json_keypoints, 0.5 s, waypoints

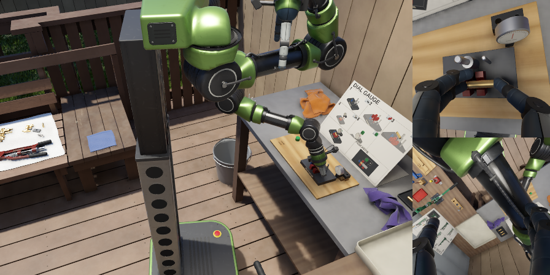R 263 -213 1601, 2 0 -100, 23 97 0, 126, tips 0 -75 146, 12 74 147, -12 74 147. L 581 1 915, 36 30 -89, 9 -95 -29, 33, tips 0 26 145, 12 -20 145, -12 -28 147. Base. Camera 5 -1002 2017, 6 75 -66, 100 -9 -1
{"right": {"points": [261.1, -213.3, 1721.0, 246.4, -284.3, 1600.7, 280.5, -142.2, 1601.3], "thumb": [0.0, -74.8, 145.6], "index": [11.5, 73.6, 146.7], "middle": [-11.5, 73.6, 146.7]}, "left": {"points": [537.9, -34.5, 1021.2, 582.9, -24.0, 907.3, 578.3, 26.7, 922.6], "thumb": [0.0, 26.2, 145.0], "index": [11.5, -20.2, 144.8], "middle": [-11.5, -28.0, 146.7]}, "base": [0.0, 0.0, 0.000]}

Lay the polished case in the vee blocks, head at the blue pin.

{"right": {"points": [261.2, -213.5, 1720.9, 246.4, -284.5, 1600.6, 280.7, -142.5, 1601.3]}, "left": {"points": [538.0, -34.5, 1015.9, 582.4, -16.8, 904.2, 579.1, 19.4, 915.1], "thumb": [0.0, 20.5, 143.8], "index": [11.5, -19.9, 144.7], "middle": [-11.5, -17.2, 144.3]}}
